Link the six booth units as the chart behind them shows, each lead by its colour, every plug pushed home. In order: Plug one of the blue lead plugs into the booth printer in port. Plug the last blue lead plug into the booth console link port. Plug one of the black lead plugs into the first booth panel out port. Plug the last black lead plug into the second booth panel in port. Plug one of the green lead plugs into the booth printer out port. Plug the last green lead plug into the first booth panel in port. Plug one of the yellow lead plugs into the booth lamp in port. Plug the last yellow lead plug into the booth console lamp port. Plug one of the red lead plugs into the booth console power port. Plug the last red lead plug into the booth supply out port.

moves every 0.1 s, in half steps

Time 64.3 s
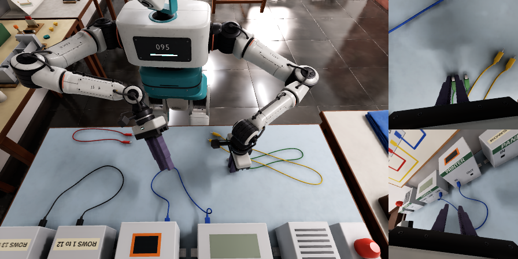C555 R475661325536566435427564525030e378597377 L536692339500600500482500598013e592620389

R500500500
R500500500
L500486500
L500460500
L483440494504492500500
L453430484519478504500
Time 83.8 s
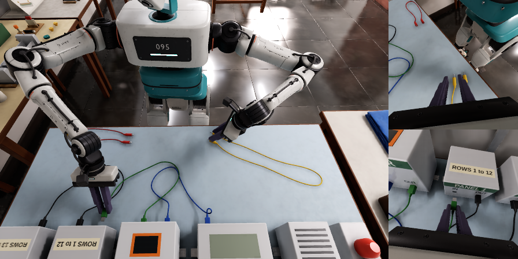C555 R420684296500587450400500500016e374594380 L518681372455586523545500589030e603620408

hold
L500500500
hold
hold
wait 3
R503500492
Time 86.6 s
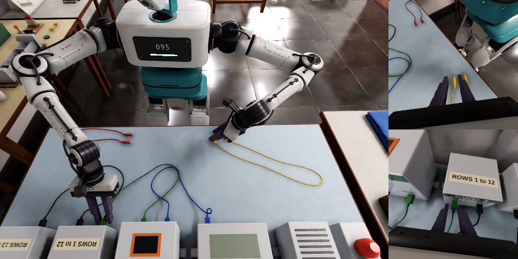C555 R421684288500586450400500500030e378598377 L518681372455586523545500589030e603621407

R498498501
R498496501 L500504500500502500494
R499478513e492480507 L500520500500506500500
R499456526e484464515 L501538502500510500500
R499448530 L501542502500508500500
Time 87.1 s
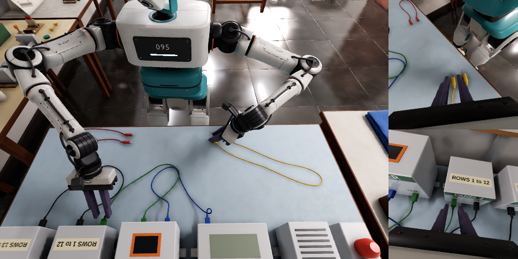C555 R421677292500586449400500500030e376593379 L518687372456586525550500587024e602622406

R498452529 L502538499
R498470518 L500526500
L499512498
hold
hold
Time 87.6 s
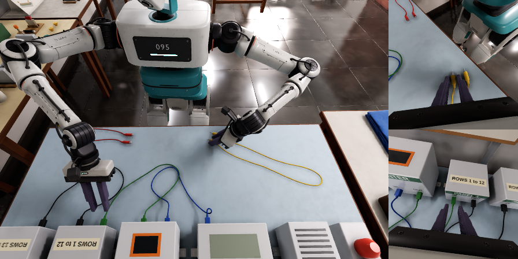C555 R421672295500586450400500500030e373589381 L518691372457586525550500586024e602624406

L501500502
L500500500499500498476
L500500500
hold
hold
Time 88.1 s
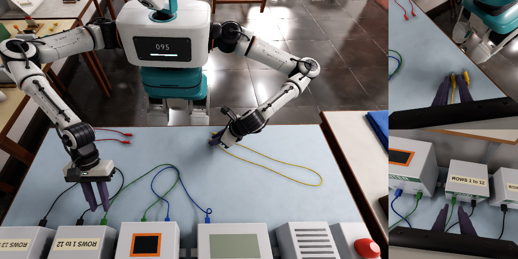C555 R421672295500586450400500500030e373589381 L518691372457587525550500586015e602624406

hold
hold
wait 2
L500472500
L505444496500498500500
L534436478500480500500
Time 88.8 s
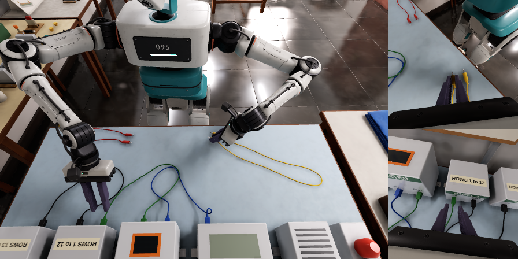C555 R421672295500586450400500500030e373589381 L519685371457587524550500587012e602622406

L565444457501460502500
L587466442501448502500
L601488433500440500500
L606498431500436500500
L608500430500436500500
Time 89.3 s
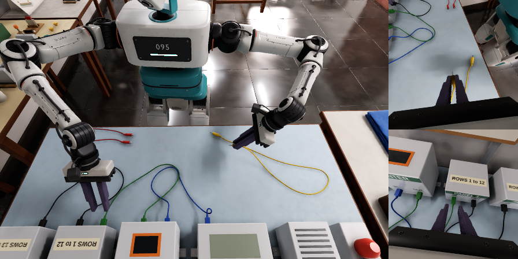C555 R421672295500586450400500500030e373589381 L543677356450586501501499600012e609611423

L609500427499436498500
L609498427499434498500
L612498429499432498500
L612498429499434498500
L611500427499434498500
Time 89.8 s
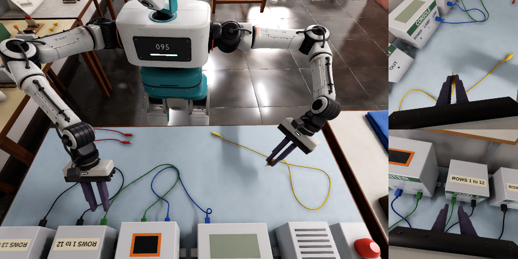C555 R421672295500586450400500500030e373589381 L574677336459587471441499581012e610607429

L611500427499432498500
L613498426499432498500
L614498428499434498500
L611500427499434498500
L607500426499436498500
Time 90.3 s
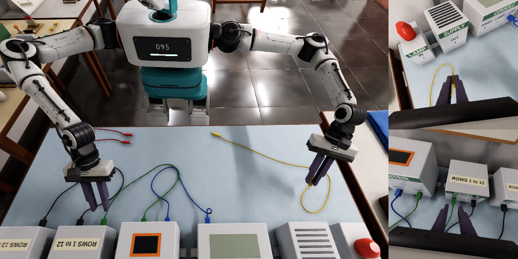C555 R421672295500586450400500500030e373589381 L606676316485587453404499529012e609612422

L587508425499448496500e482524438
L561516425499462496500e474526428
L530520428499480496500e469530426
L505528442499494498500e470524439
L497516465
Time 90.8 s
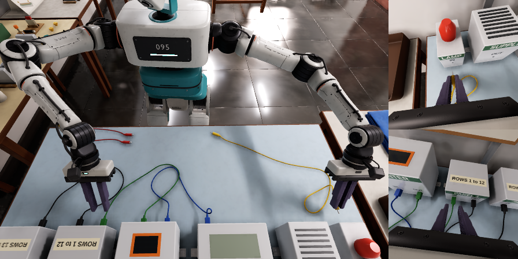C555 R421672295500586450400500500030e373589381 L620681297500587450400499499012e602619403

hold
hold
L497500499
hold
hold
